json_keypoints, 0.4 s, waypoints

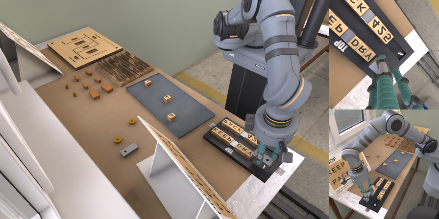R 439 317 863, -21 -1 -98, -98 -1 21, 38. Base. Camera 948 441 1474, -48 -55 -69, -74 68 -3
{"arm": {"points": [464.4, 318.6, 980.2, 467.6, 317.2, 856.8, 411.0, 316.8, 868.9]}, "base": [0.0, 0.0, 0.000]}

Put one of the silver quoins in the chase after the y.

{"arm": {"points": [464.2, 317.0, 978.3, 463.9, 316.3, 855.8, 415.7, 316.0, 865.8]}, "base": [0.0, 0.1, 0.000]}
